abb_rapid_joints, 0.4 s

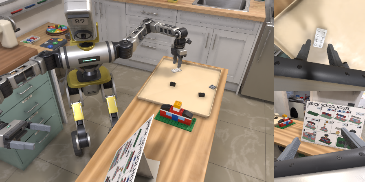R joints 93 46 -84 48 -12 66 -100, 640 -246 213, 40 91 -7, 87 -36 33, 110. L joints 80 138 -71 116 -78 98 75, 109 551 58, 0 0 -100, 100 7 0, 44. Torso joints 229. Base. Camera 1235 -91 818, -75 25 -61, 31 95 1
T_ROB_R: MoveAbsJ [92.7,46.2,-84.3,47.8,-11.5,65.7,-99.8], vmax, fine, tool0;
T_ROB_R: g_MoveTo 110.0;
T_ROB_L: MoveAbsJ [80.4,137.6,-71.2,116.0,-78.2,97.8,74.6], vmax, fine, tool0;
T_ROB_L: g_MoveTo 43.5;
Set_torso [229.3];
Set_base [0.0,0.0,0.0];

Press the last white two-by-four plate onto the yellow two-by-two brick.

T_ROB_L: MoveAbsJ [81.0,137.8,-77.1,116.9,-81.0,93.1,74.2], vmax, fine, tool0;
Set_base [-0.2,0.0,0.0];
